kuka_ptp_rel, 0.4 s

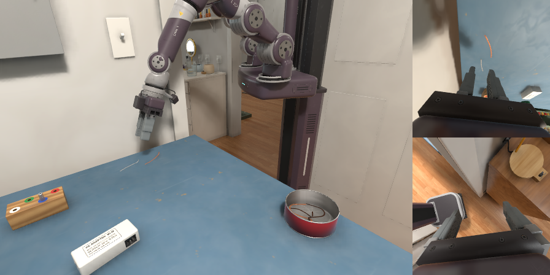R joints -3 36 5 94 35 46 72, 512 -74 941, 6 42 -91, 100 -8 2, 94. L joints 22 51 -10 105 -24 11 34, 537 404 869, 34 23 -91, -55 84 1, 29. Torso joints 661. Base. Camera 355 1081 1148, -2 -91 -41, -100 5 -5

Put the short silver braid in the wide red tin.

R: PTP_REL {A1 0.05, A2 -0.17, A3 0.06, A4 0.20, A5 0.09, A6 -0.08, A7 -0.17}
L: PTP_REL {A1 0.92, A2 8.84, A3 0.61, A4 -8.66, A5 5.62, A6 -1.62, A7 -8.60}
